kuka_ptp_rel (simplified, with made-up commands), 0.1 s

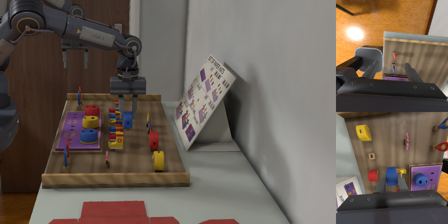R joints 6 43 18 72 -34 72 110, 573 -209 150, 1 -1 -100, -100 0 -1, 27. L joints -27 10 -50 107 -13 60 74, 372 365 184, 0 0 -100, 100 0 0, 74. Torso joints 512. Base. Camera 515 -1694 631, 12 95 -30, 99 -11 4

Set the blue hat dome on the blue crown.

R: PTP_REL {A1 -0.93, A2 -2.54, A3 0.65, A4 5.52, A5 -0.15, A6 -1.75, A7 3.63}
R: GRIP(24.4)
L: PTP_REL {A1 -0.03, A2 -0.04, A3 0.00, A4 -0.05, A5 -0.02, A6 0.09, A7 0.02}
